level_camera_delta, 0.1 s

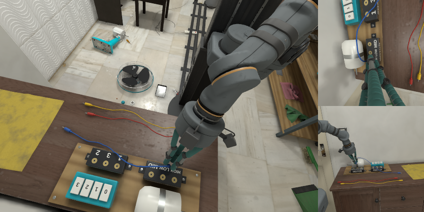R 79 463 84, -26 89 -36, -44 22 87, 14. Camera 594, 8 85 51, 100 -9 0

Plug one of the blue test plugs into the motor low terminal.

R492508489487488509486
